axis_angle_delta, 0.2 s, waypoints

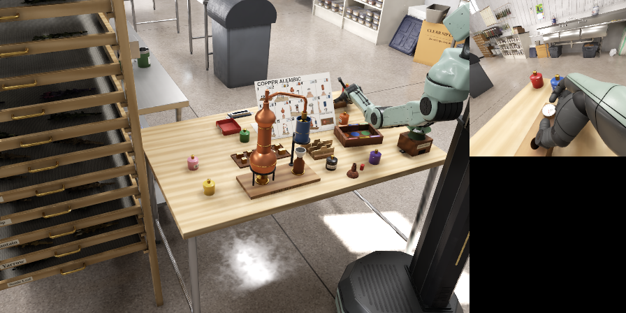R 215 -879 35, 40 -58 -71, -82 -57 0, 26, tips 22 25 129, 22 88 130, 8 53 90, -14 48 80. Base. Camera 805 1406 1133, 1 -83 -55, -100 -2 1

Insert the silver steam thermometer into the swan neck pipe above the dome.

position: 0.0 0.0 0.0; gripper: 2.1; thumb: 0.0 0.4 0.0; index: 0.0 -0.5 0.0; middle: 0.0 0.0 0.0; ring: 0.0 0.0 0.0
base: 0.0 0.0 0.0
